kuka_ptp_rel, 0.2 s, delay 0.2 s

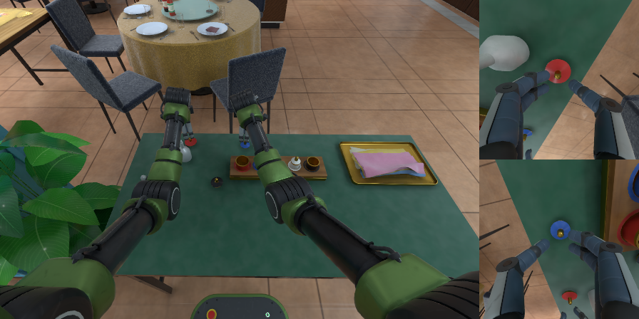R joints -19 46 59 -18 -69 -153, 756 -24 64, 0 -1 -100, -99 12 0, 28, tips 0 -23 146, 12 22 147, -12 22 147. L joints -2 43 64 -12 -69 -161, 774 222 63, 0 0 -100, 96 29 0, 29, tips 0 23 146, 12 -22 147, -12 -23 147. Torso joints 528. Base. Head 0 52. Camera 111 1 727, 61 0 -79, 0 -100 0

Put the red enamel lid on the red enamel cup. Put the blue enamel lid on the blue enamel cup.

R: PTP_REL {A1 0.01, A2 -0.24, A3 -0.88, A4 -0.12, A5 1.06, A6 0.35}
R: GRIP(20.2)
R: SET_thumb({thumb_x 0.0, thumb_y 2.5, thumb_z -0.5})
R: SET_index({index_x 0.0, index_y -2.4, index_z -0.6})
R: SET_middle({middle_x 0.0, middle_y -2.4, middle_z -0.5})
L: PTP_REL {A1 -0.02, A2 -0.34, A3 -0.70, A4 -0.09, A5 1.00, A6 0.25}
L: GRIP(21.0)
L: SET_thumb({thumb_x 0.0, thumb_y -2.5, thumb_z -0.5})
L: SET_index({index_x 0.0, index_y 1.9, index_z -0.5})
L: SET_middle({middle_x 0.0, middle_y 2.5, middle_z -0.5})
